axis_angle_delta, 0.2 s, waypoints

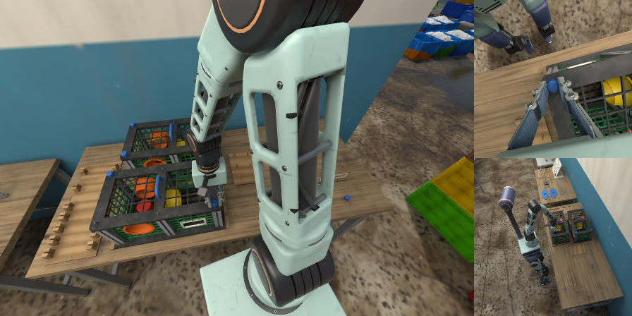R 304 79 223, -10 2 -99, 17 99 1, 22. Base. Head -20 50. Camera -8 109 820, 60 -22 -77, -34 -94 0

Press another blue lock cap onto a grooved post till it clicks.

position: 0.0 0.0 0.0; gripper: 3.6
base: 0.0 0.0 0.0
